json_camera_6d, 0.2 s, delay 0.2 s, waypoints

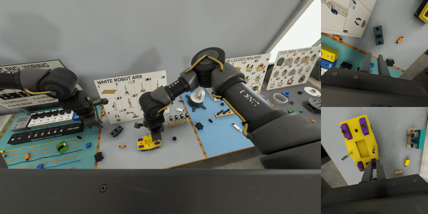R -28 167 624, 0 58 82, -21 -80 57, 11. L -325 94 580, 0 57 82, 46 73 -51, 19. Base. Head 0 55. Camera 1475, 0 -57 -82
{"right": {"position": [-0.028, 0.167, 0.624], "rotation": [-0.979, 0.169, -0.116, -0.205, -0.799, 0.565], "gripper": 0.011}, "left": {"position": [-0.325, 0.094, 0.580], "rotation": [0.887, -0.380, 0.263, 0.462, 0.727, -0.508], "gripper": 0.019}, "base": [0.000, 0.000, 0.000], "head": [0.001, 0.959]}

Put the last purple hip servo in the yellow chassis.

{"right": {"position": [-0.028, 0.168, 0.625], "rotation": [-0.977, 0.175, -0.123, -0.214, -0.800, 0.561], "gripper": 0.021}, "left": {"position": [-0.325, 0.093, 0.580], "rotation": [0.889, -0.376, 0.263, 0.459, 0.728, -0.509], "gripper": 0.019}, "base": [0.000, 0.000, 0.000], "head": [0.006, 0.958]}
